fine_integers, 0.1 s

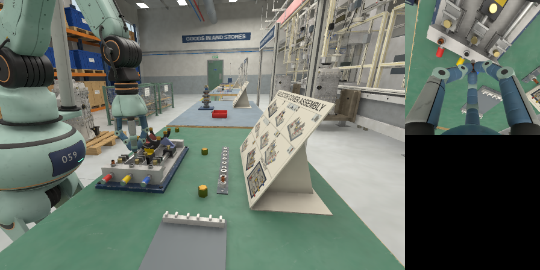R 370 -70 930, 0 -1 -100, 100 1 0, 4, tips 0 -8 146, 10 6 146, -8 5 146. Base. Camera 646 -556 1120, -14 95 -29, 99 14 -2
37045,-6950,93003,22119,22257,-93,390,0,-839,14616,1034,558,14603,-846,474,14641,0,0,0

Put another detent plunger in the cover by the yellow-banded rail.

35673,-7284,92003,22159,22277,-191,0,0,127,14085,-292,-180,13855,580,-275,13813,1,6,1
